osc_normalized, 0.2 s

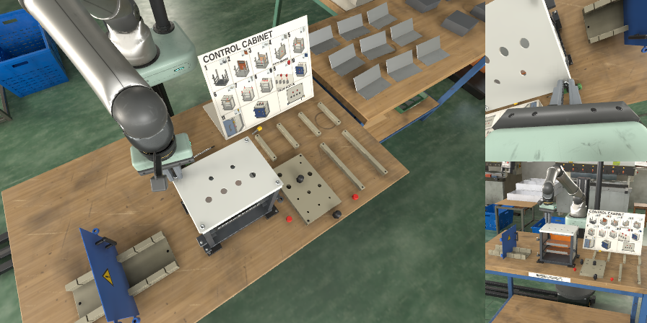R 650 -86 235, 0 0 -100, -23 -97 0, 9. Base. Camera 935 -81 750, -40 26 -88, 52 86 2

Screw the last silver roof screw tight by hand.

[0.000, 0.000, 0.000, 0.001, 0.000, -0.681, 1.00, 0.000, 0.000, 0.000]
